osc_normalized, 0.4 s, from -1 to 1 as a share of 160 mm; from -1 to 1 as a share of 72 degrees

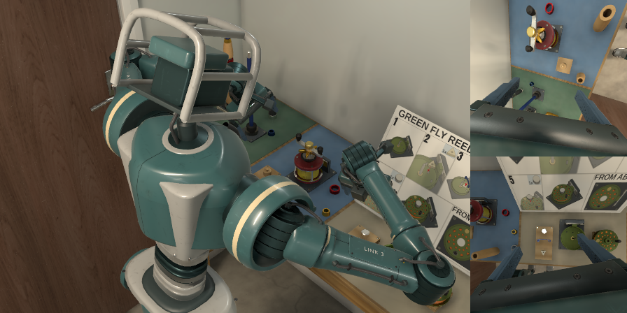R 435 -152 202, 39 8 -92, 26 -96 3, 110. L 435 254 210, 39 2 -92, -92 7 -39, 110. Base. Camera -523 -843 1336, 47 60 -65, 76 -65 -4

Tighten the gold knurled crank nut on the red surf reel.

done
